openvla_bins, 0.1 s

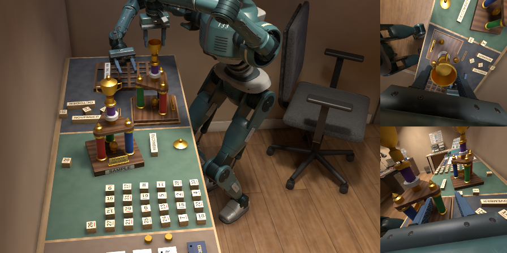R -268 -238 2007, 33 77 -55, -93 19 -30, 54. L -142 -332 1870, -4 79 61, -96 13 -24, 58. Base. Camera 1202, 4 -80 -60

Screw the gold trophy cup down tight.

128 128 128 128 128 128 126 128 128 128 127 159 151 128 128 128 128
